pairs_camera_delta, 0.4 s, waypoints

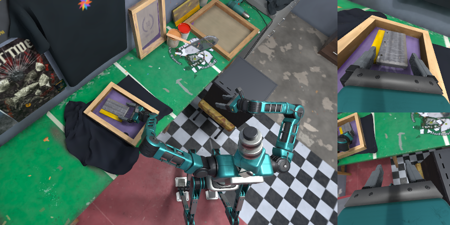R 305 -66 1252, -62 -18 77, 66 -64 38, 62. L -281 -10 1371, -90 -23 38, 39 -82 42, 94. Camera 1319, 14 -40 -91

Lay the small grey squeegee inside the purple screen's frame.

R: position x=+0 y=+0 z=+0 | L: position x=+52 y=-39 z=-123 rotation rx=-3.5 ry=+8.0 rz=-4.2
